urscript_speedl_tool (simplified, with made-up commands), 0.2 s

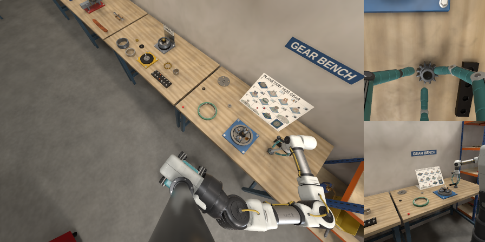R 704 1064 167, 0 100 0, 97 0 24, 44, tips 0 -28 199, 25 14 199, -24 14 199. Base. Camera 1123, -1 93 36, 100 1 0

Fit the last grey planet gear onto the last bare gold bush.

speedl(in_tool([-0.002, 0.008, -0.002, 0.00, 0.00, 0.00]), a=5)
rq_move(192)
set_thumb([0.000, 0.000, 0.000])
set_index([0.000, 0.000, 0.000])
set_middle([0.000, 0.000, 0.000])
set_base([0.000, 0.000, 0.00])
